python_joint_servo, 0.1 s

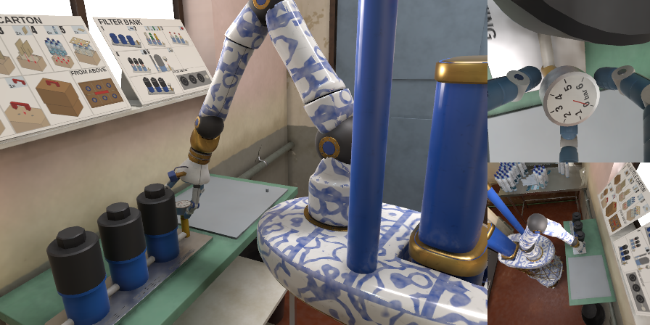R joints 3 25 15 130 32 7 -1, 473 121 105, 30 23 -93, 90 -38 19, 52, tips 0 -36 146, 29 17 147, -29 17 146. Torso joints 564. Base. Camera -276 679 541, 64 -70 -32, -75 -66 -5
arm.servo_j([0.047, 0.445, 0.262, 2.269, 0.566, 0.118, -0.011])
arm.gripper.move(0.052)
arm.move_thumb(0.000, -0.036, 0.146)
arm.move_index(0.029, 0.017, 0.147)
arm.move_middle(-0.029, 0.017, 0.146)
torso.move(0.564)
base.move(0.000, 0.000, 0.000)

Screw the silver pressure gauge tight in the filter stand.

arm.servo_j([0.255, 0.506, 0.401, 2.154, 0.418, 0.348, -0.402])
arm.gripper.move(0.063)
arm.move_thumb(0.000, -0.039, 0.146)
arm.move_index(0.036, 0.020, 0.146)
arm.move_middle(-0.034, 0.020, 0.147)
